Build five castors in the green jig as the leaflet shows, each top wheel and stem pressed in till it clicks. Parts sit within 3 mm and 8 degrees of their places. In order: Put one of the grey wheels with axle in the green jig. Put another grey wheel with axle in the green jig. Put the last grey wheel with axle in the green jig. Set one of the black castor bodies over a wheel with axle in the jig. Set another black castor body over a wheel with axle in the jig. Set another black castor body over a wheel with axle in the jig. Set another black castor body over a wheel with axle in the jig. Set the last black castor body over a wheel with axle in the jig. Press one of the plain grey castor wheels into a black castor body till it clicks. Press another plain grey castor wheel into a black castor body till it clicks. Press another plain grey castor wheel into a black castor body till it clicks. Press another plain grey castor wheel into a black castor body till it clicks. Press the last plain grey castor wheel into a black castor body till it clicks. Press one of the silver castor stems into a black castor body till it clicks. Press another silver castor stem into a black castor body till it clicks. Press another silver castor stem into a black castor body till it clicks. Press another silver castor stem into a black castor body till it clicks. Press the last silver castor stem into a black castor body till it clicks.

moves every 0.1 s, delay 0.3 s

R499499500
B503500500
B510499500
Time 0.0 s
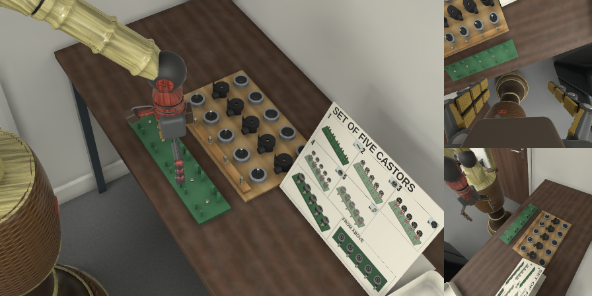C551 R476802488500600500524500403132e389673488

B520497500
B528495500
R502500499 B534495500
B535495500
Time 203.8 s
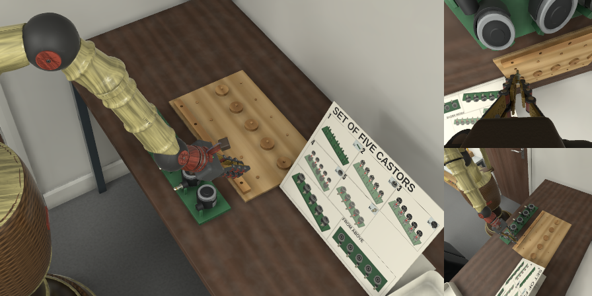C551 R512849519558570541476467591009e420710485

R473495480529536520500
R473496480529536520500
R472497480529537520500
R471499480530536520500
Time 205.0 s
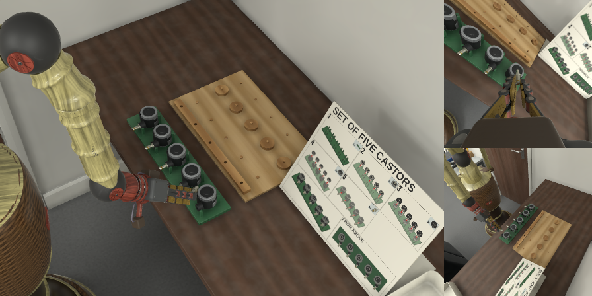C551 R478851494560570538577462448009e418700470

R492527494516520510500
R500515500509512506500
R506505504
R506499505
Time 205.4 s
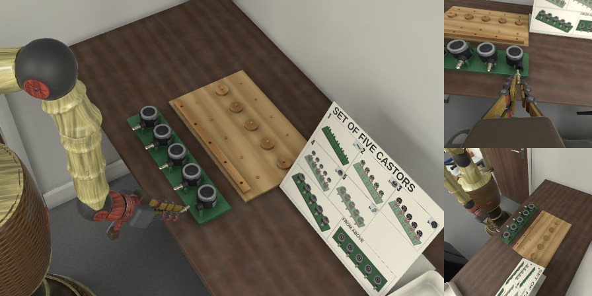C551 R472864489560570538556496417009e426711464

R503498503500500500500
hold
R500498500
hold
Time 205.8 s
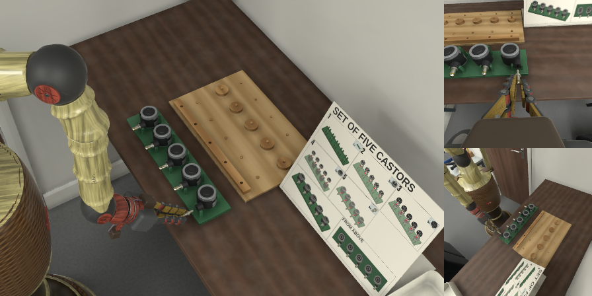C551 R474865491561571537552500415009e427713465

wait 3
R499499501
hold
hold
R499498500
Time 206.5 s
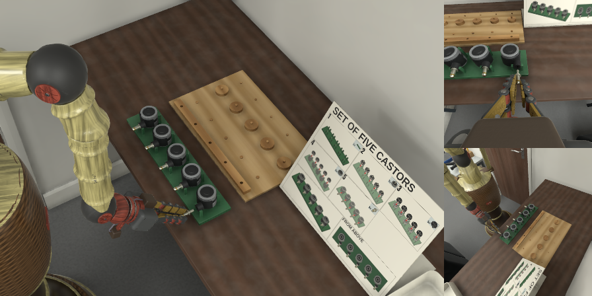C551 R474865491561570537552500415009e427713465

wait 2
R501498501
R503497502
R504497503
R504498503
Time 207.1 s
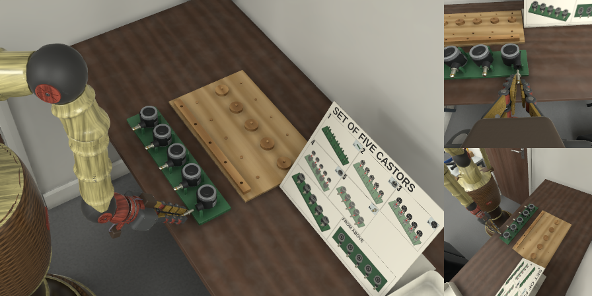C551 R474865491561570537552500415009e427713465

R503499503
R503499502
R505499503
R507499505
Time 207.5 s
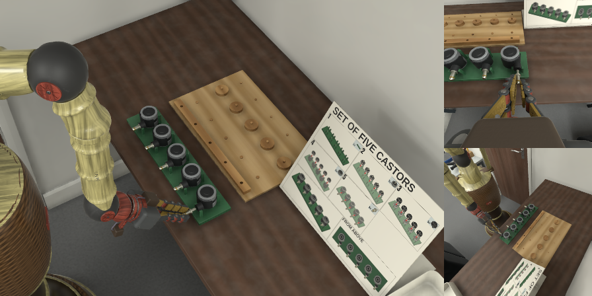C551 R476865492561570537552500415009e428713467

R510498507
R512497508
R509497506
hold
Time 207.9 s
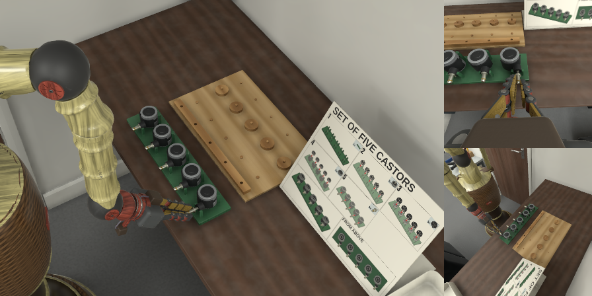C551 R479865493561571537552500415009e429713469

R505498503
hold
hold
R506497504
